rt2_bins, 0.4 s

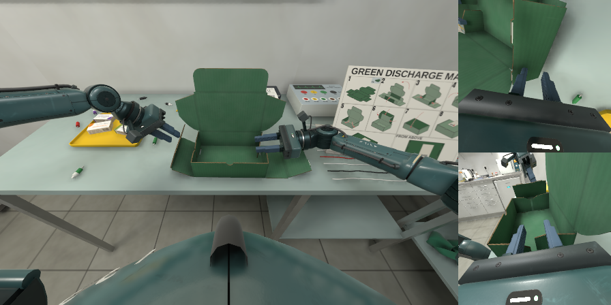R 502 -101 75, 4 98 -17, 100 -2 9, 37. L 524 193 91, 30 -51 -81, 1 84 -54, 29. Base. Head 0 46. Camera 108 0 440, 70 0 -72, 0 -100 0

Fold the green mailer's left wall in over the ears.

0 128 128 128 128 128 128 166 127 88 123 118 107 143 88 128 128 128 128 128
